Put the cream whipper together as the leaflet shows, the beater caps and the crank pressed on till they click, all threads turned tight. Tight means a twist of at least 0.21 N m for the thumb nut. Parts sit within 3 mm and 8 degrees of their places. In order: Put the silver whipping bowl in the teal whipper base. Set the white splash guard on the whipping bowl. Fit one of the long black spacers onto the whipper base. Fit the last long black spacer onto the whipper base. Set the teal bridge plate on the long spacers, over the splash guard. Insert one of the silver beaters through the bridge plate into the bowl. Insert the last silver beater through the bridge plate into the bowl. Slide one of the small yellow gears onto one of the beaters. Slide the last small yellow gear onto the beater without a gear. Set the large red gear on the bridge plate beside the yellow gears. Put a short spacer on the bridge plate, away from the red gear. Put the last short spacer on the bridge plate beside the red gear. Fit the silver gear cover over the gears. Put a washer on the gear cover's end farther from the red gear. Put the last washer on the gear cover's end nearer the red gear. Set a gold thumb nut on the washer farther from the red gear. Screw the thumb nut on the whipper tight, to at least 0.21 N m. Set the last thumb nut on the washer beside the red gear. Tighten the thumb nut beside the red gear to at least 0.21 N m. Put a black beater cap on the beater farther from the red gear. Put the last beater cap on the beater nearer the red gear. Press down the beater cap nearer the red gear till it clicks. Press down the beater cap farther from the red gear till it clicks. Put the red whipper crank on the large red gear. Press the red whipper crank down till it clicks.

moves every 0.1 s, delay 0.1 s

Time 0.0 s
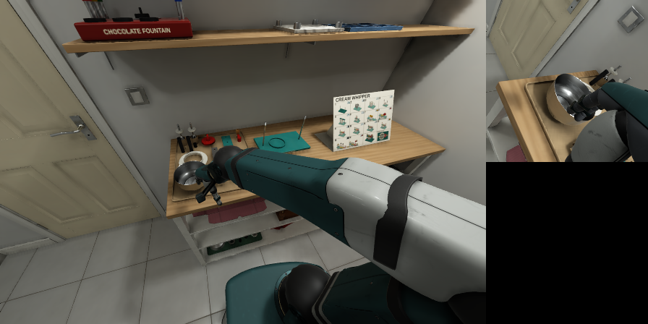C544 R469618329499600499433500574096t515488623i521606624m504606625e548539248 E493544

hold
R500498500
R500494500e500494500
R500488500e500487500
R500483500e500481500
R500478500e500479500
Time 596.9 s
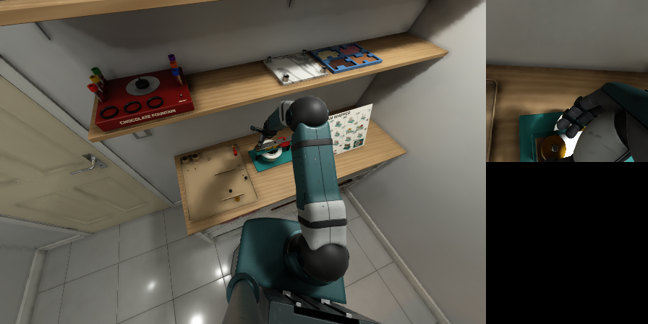C559 R523699398471593478532531590036t515521624i524572626m507571625e538575324 E510558

R494498496506491497500m500503501
R496496497507487495500
R497495499508485494500m500499500
R498495499508484493500
R498495498509485493500
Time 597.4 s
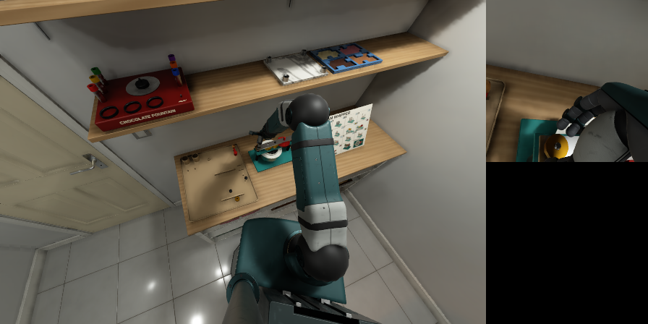C559 R522697397481597484517519597038t515521624i524572626m507574626e537572322 E510558

R498495498509485493500m500499500
R498495498509485492500
R498495499509486492500
R498496499506490494500
hold
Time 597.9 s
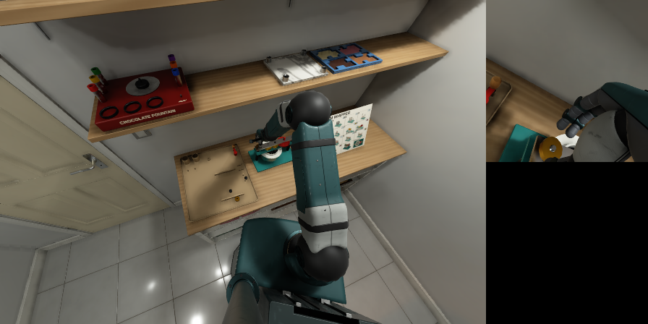C559 R522695397497600498490502600037t515521624i524572626m507573626e536569320 E510558

hold
R500500500500500500500
R500493500
R500487500
R500490499
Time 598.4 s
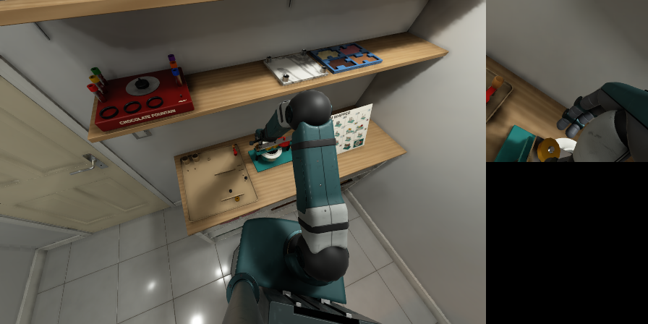C559 R521693397500600500486500599037t515521624i524572626m507573626e536568319 E510558

hold
hold
hold
hold
hold
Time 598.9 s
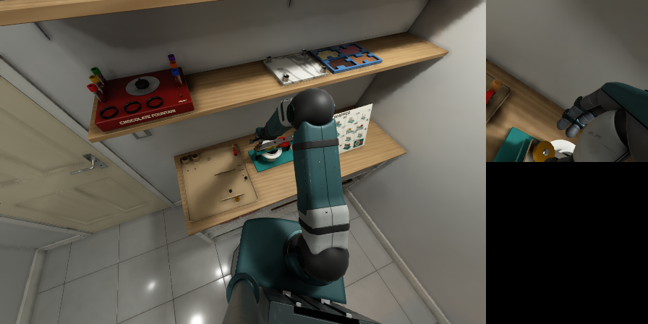C559 R521691396500600500487500599037t515521624i524572626m507573626e536566318 E510558

Rt499497501i499505501m499496498
Rt499487502i497516502m498483487
Rt500476500i494525500m499473469
Rt500472498i493526497m500476460
Rt501479497i495518496m501488467
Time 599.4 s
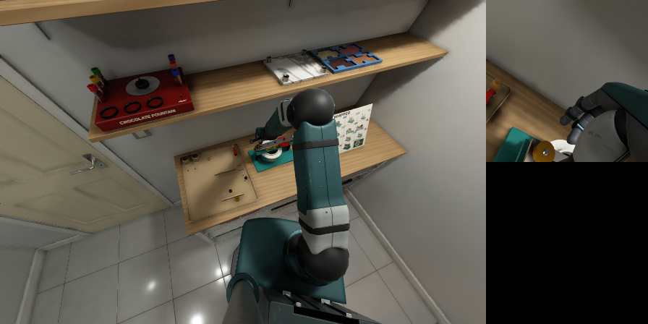C559 R521691397500600500487500599048t515509626i521588628m505555611e536566318 E510558

Ri497509497m501497482
Rm501499493
Rm500500495
Rm500501496
hold
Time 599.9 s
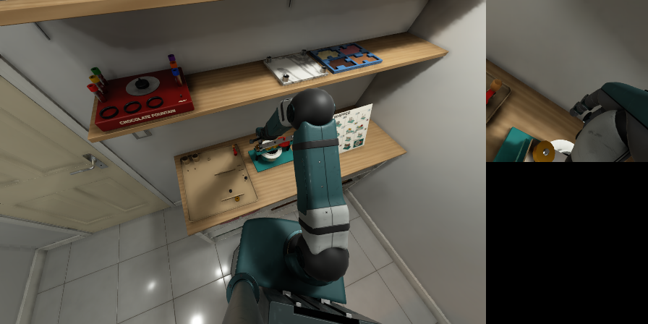C559 R521691397500600500487500599071t515488623i515606623m506543577e536566318 E510558

hold
hold
R494505487500498500500t500504501i500492502
R488512474500497500500t500512501i500481502
R484516464500496500500t500512501
R481519459500495500500t500513500i500487500
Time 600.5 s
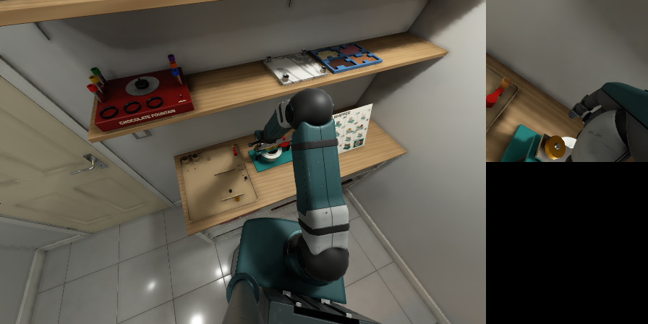C559 R519693391500600500484500599063t516493624i515597625m506544574e534565318 E510558

R479520457500494500500t500512500i500488500
R480520457500493500500t500513500i500488500
R479520457500493500500t500513500i500490500
R479520456500493500500t500511500
R479520456499492500500t500503500i500495500
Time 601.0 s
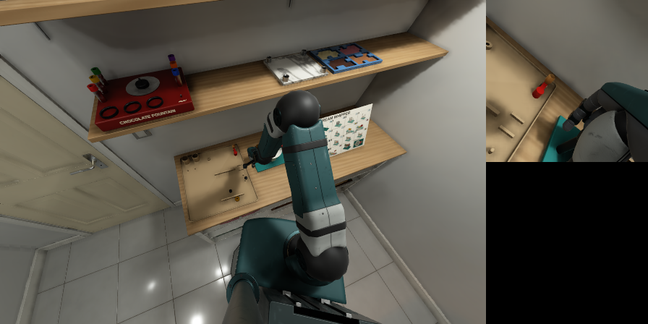C559 R509703369500600501473500596032t516513624i515576625m506544574e527567317 E510558

R478520456499492500500t501514497i502482496m500500498
R478520456500492500500t500503500i499500500m500499500
R478520456500491500500t500512498i500491498m500500499
R479520457500490500500t499496501i499509501m500500501
R480519458500490500500
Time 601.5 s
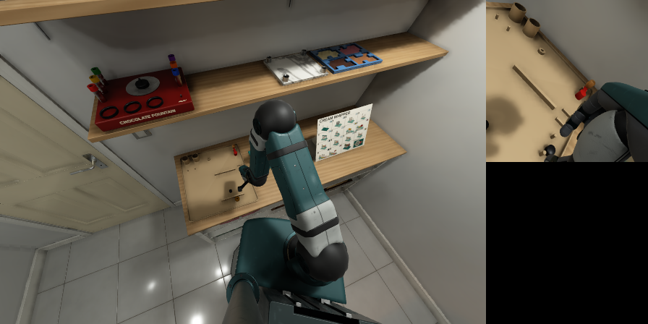C559 R498714346500600500458500591016t516524624i516567625m506543573e515573317 E510558

R482518463500491501500i499508501
R484518469499493501500
R489520479499495500500
R493520488500496500500
R496513494
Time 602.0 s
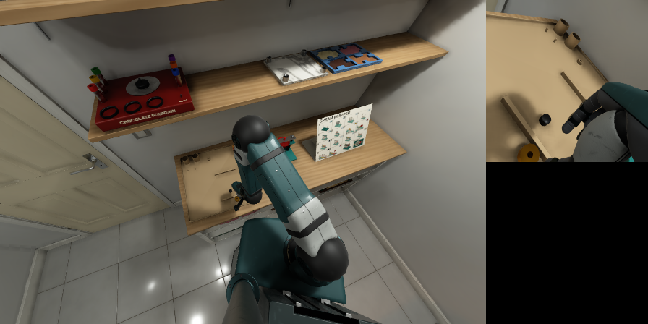C559 R490724328500600500446500584023t515520624i515573625m506543574e503584317 E510558

hold
hold
hold
R497502498500499500500t500505500i500496500
R494505497500498500500
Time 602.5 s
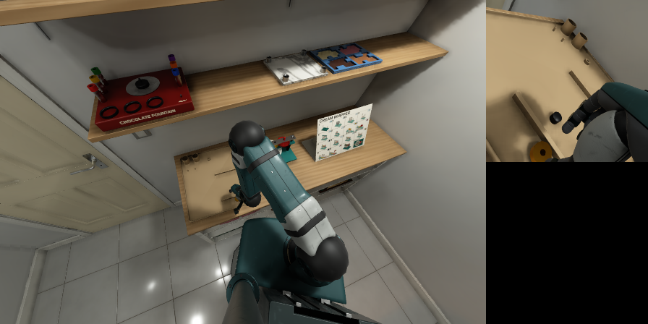C559 R489728327500600500444500583023t515520624i515573625m506543574e501588317 E510558

R493506496500498500500t500505500i500496500
R493505496500498500500t500504500i500496500
R493505496500498500500t500504500i500496500
R493506496500498500500i500496500
R493506496500498500500t500504500i500496500
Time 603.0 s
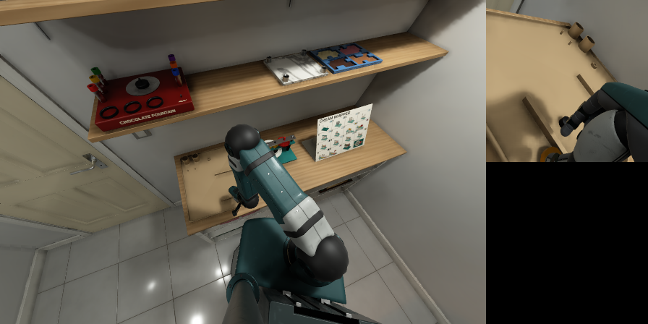C559 R486730325500600500441500581014t515527624i515568625m506543574e497591316 E510558

R494505496500498500500t500504500i500496500
R496503497i500496500
Rt500504500i500495500
Rt500504500i501495500
Rt500504500i501495500
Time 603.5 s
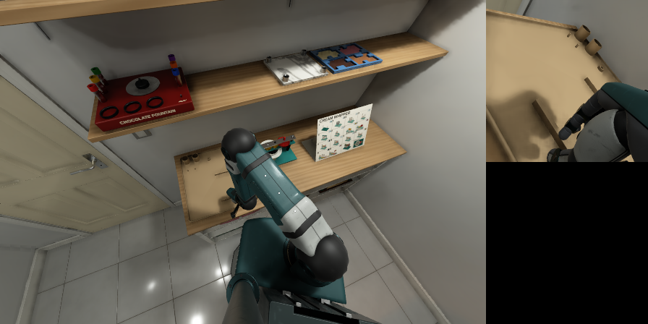C559 R483733324500600500439500579006t515532624i515562625m506543574e495593315 E510558

Rt500504500i501495500
Rt499504500i500495500
Rt499504500i500495500
Rt500504500i501495500
Rt500504500
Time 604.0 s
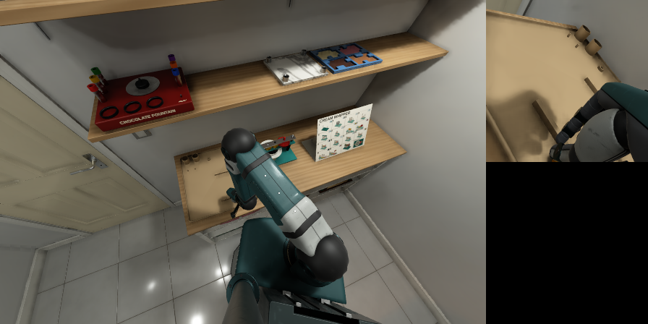C559 R483733323500600500439500579000t515538624i516554626m506543574e495593315 E510558

Rt500502500i500498500
Rt501505499i501493498m500500499
Rt501508497i501491497m500500497
Rt501505498i501495498
Rm500500497
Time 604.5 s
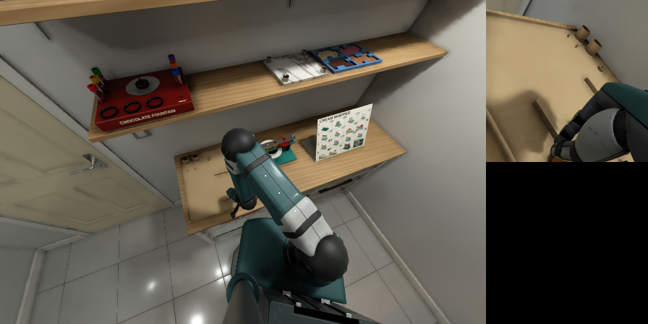C559 R483733324500600500439500579000t515540625i517551625m506544573e495593315 E510558

Rm500500497
R500504500
R501509500t500504499i500496499
R501512500m500500499
R501512500
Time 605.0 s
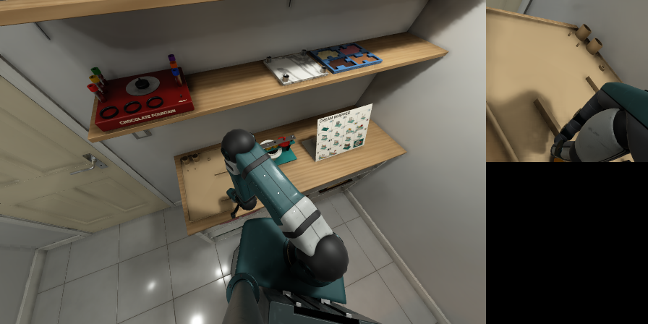C559 R483734324500600500439500579000t515540624i517552626m506544569e495595315 E510558

R503509501
R506506501500501500500i501496499
R509503502500503500500
R510500503500503500500
R512500504500503500500i501497499
